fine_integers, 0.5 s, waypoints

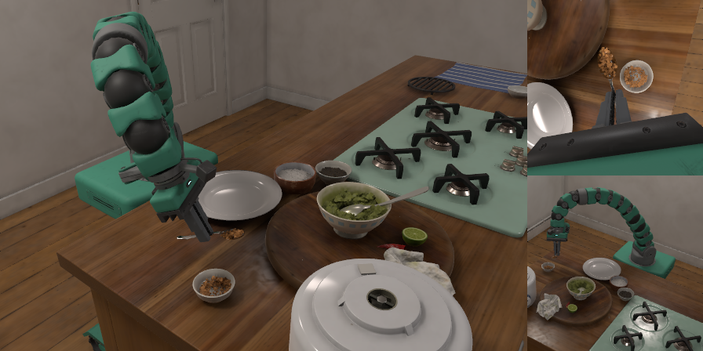R 561 -334 1003, 30 23 -93, 38 -92 -11, 5. Camera 1066 -813 1509, -53 69 -49, 79 61 0
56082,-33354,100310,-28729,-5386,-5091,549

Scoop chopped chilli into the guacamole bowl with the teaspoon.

59566,-22332,103073,-28289,-7081,-4752,18
